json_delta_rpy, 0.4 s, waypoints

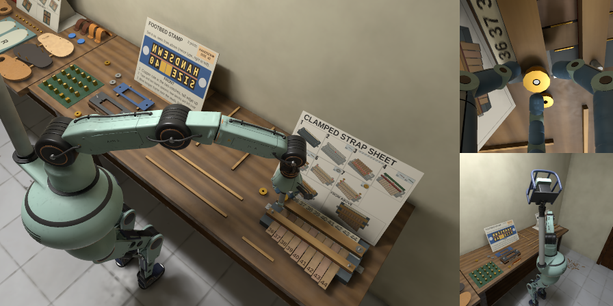R 374 -584 892, 1 -1 -100, -74 68 -1, 40, tips 0 -28 147, 24 14 146, -24 14 146. Base. Camera -238 -841 1954, 47 39 -79, 64 -77 0

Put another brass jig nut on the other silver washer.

{"arm": {"position": {"x": -0.3, "y": 0.7, "z": 52.4}, "thumb": {"thumb_x": 0.0, "thumb_y": 0.0, "thumb_z": 0.1}, "index": {"index_x": 0.6, "index_y": 0.0, "index_z": 0.1}, "middle": {"middle_x": -0.2, "middle_y": 0.0, "middle_z": -0.1}}, "base": {"forward": 0.0, "left": 0.1, "turn_left": 0.0}}
